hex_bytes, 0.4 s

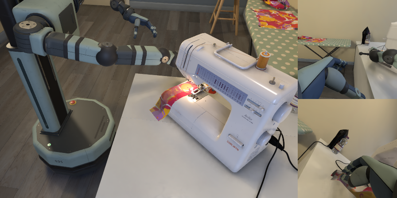R 278 649 797, 56 80 -21, 63 -57 -52, 0, tips 13 34 103, 17 45 105, 4 47 105, -11 42 102. L -17 540 1037, 20 65 -73, -96 -3 -29, 81, tips 13 10 103, 18 -89 104, 3 -89 105, -11 -90 102. Camera 1424, 0 67 74, 100 0 0

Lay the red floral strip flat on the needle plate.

7EF7F3822800800800FE8800800800800800800800800800800800800800800800800800800000800800800800800800800800800800800800
